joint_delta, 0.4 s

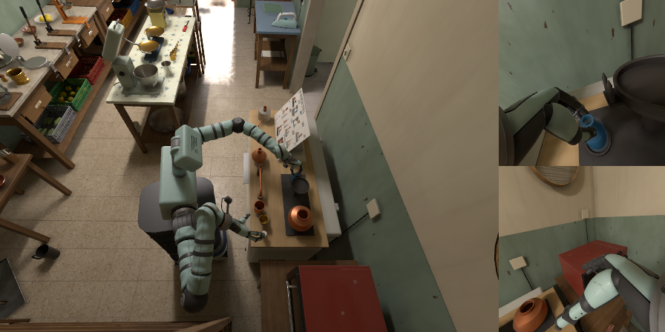R joints 21 100 52 143 -147 135 -93, 362 -321 366, 73 30 -61, 39 -92 2, 81, tips 13 -10 103, 18 89 104, 3 90 105. L joints 95 39 -77 70 81 -57 92, 698 36 96, 7 -40 -92, -99 -12 -2, 20, tips 13 -21 104, 17 -54 105, 3 -52 105. Torso joints 194. Base. Camera 259 -603 1245, 12 53 -84, 98 -17 4

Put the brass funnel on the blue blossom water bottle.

R500500501501500501499500 L527520493512536488494530t500517500i500482500m500481501
